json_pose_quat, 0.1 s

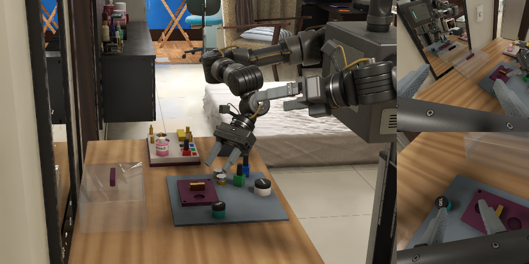R 509 57 960, 60 45 -66, 61 -79 0, 53. L 460 394 1244, 71 -62 -32, -70 -61 -38, 110. Base. Camera 801 1455 1577, -16 -93 -34, -99 16 1
{"right": {"position": [0.509, 0.057, 0.960], "rotation": [0.132, -0.864, -0.292, -0.389], "gripper": 0.053}, "left": {"position": [0.460, 0.394, 1.244], "rotation": [0.090, 0.687, -0.435, 0.575], "gripper": 0.110}, "base": [0.000, 0.000, 0.000]}

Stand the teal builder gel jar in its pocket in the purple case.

{"right": {"position": [0.503, 0.103, 0.956], "rotation": [0.145, -0.854, -0.320, -0.383]}, "left": {"position": [0.460, 0.395, 1.244]}}
